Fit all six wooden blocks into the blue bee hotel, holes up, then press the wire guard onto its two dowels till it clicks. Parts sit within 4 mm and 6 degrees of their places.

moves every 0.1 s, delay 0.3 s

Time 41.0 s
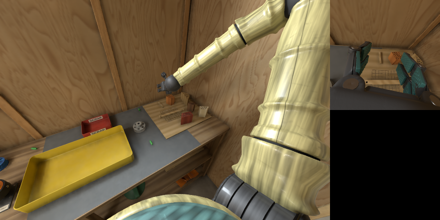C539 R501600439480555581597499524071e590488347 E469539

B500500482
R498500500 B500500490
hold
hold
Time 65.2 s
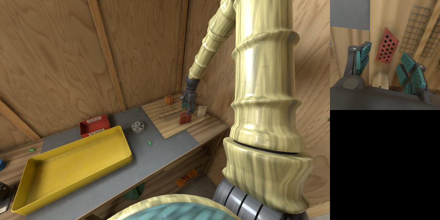C539 R543636421500600500464500593071e554482351 E469539

hold
hold
R500500501
R500500501
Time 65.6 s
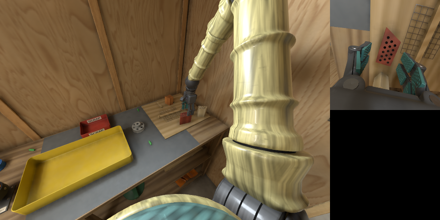C539 R543636421500600500464500593071e554481351 E469539

R500500500
hold
hold
R498506500501502499500
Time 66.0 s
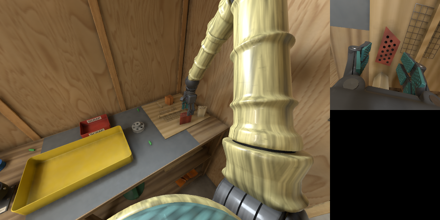C539 R544637421500600500464500593071e554482351 E469539

R496513501501503499500
R496517502501502499500
R498516501501501500488
R499512500500501500500
R500509499
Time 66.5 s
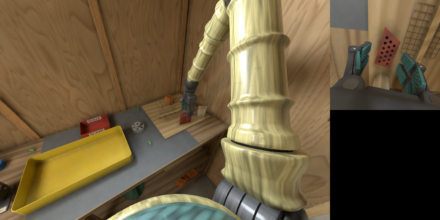C539 R543640422501600501466500594071e552483353 E469539

hold
hold
R499499499500500500481
R500500499
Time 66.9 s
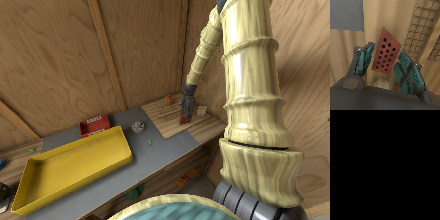C539 R543646422501600501467500595059e550487357 E469539

hold
R500501500
hold
hold
